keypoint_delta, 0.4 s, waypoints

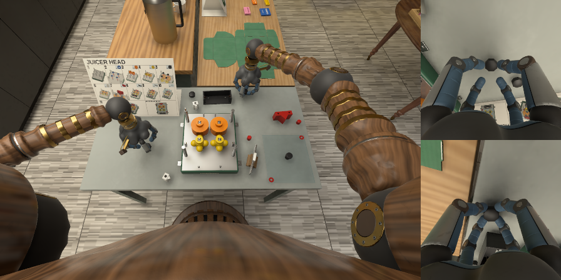R 200 862 735, 0 100 0, -45 0 -89, 30, tips 0 -24 178, 26 0 178, 1 25 179, -24 0 178. L -317 823 384, 0 100 0, -84 0 -55, 46, tips 0 33 179, 32 0 179, 0 -33 179, -32 0 179. Base. Head 0 64. Camera 886, 0 90 44, 100 0 0

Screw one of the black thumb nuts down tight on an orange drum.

R495448491492500488507501514t500511495i485500493m499484492r514500493 L500500500496500497504500502t500500500i500500500m500500500r499500500 B500500500
